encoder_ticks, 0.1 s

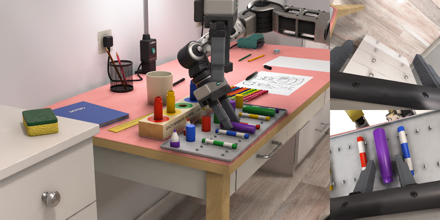R joints 98 30 -111 87 -49 86 -112, 380 -102 775, -54 19 -82, 33 94 0, 37. L joints -15 130 35 98 131 -97 28, 376 322 1021, 0 0 -100, 0 100 0, 110. Torso joints 239. Base. Camera 306 1178 1212, 18 -94 -30, -98 -19 -1
3164,2394,789,3042,1495,3021,773,37,1878,3530,2441,3161,3534,947,2368,110,239,0,0,2048

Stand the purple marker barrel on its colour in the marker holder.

3157,2397,798,3043,1490,3025,776,37,1877,3530,2441,3161,3534,948,2368,110,240,0,0,2048
